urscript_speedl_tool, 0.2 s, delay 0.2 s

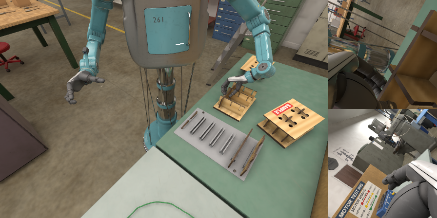R -274 360 421, 73 -16 -66, -66 4 -75, 96, tips 15 -12 123, 21 106 124, 4 106 125. L 353 636 679, -27 93 -25, 73 3 -68, 16, tips 15 -31 125, 21 -62 126, 5 -62 125. Base. Camera 1587, -2 74 67, 100 2 0

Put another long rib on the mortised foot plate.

speedl(in_tool([0.000, 0.000, 0.000, 0.00, 0.00, 0.00]), a=5) # right
rq_move(0) # right
set_thumb([0.000, 0.000, 0.000]) # right
set_index([0.000, 0.000, 0.000]) # right
set_middle([0.000, 0.000, 0.000]) # right
speedl(in_tool([-0.066, -0.003, -0.193, -0.02, 0.00, -0.04]), a=5) # left
rq_move(212) # left
set_thumb([0.000, 0.000, 0.000]) # left
set_index([0.000, 0.000, 0.000]) # left
set_middle([0.000, 0.000, 0.000]) # left
set_base([0.000, 0.000, 0.00])
